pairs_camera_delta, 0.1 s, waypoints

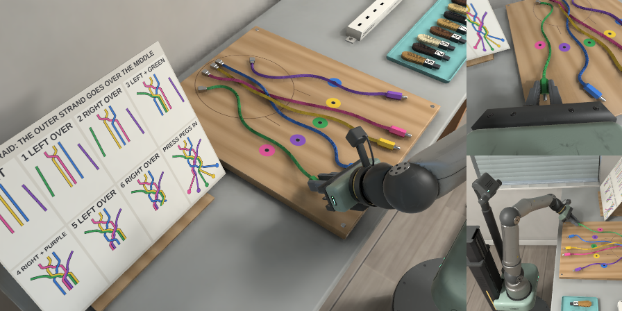R 164 51 915, -45 2 90, 79 -46 40, 17. Camera 751, 0 -66 -75

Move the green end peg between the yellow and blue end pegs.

position x=+9 y=-28 z=-27 rotation rx=+0.5 ry=-0.8 rz=+0.4 grip=-17
